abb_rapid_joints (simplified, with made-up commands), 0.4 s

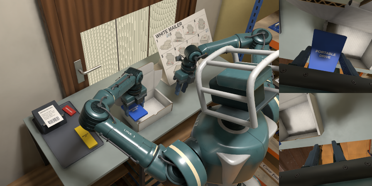R joints 119 49 -111 119 -68 72 -115, 385 -148 137, 0 20 -98, -1 -98 -20, 35. L joints 114 25 -113 99 110 -75 67, 450 82 109, 0 -1 -100, 0 -100 1, 76. Torso joints 393. Base. Camera -204 578 1059, 54 -44 -72, -62 -78 1
T_ROB_R: MoveAbsJ [118.8,49.5,-111.4,119.3,-68.2,71.7,-115.4], v10, fine, tool0;
T_ROB_R: g_MoveTo 35.2;
T_ROB_L: MoveAbsJ [113.5,25.2,-112.7,98.8,109.7,-75.1,66.9], v10, fine, tool0;
T_ROB_L: g_MoveTo 75.7;
Set_torso [392.9];
Set_base [0.0,0.0,0.0];

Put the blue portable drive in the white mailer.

T_ROB_R: MoveAbsJ [118.8,49.3,-111.4,119.2,-68.1,71.7,-115.4], v10, fine, tool0;
T_ROB_L: MoveAbsJ [107.3,12.5,-112.4,90.3,107.6,-71.5,70.6], v300, fine, tool0;
T_ROB_L: g_MoveTo 72.3;
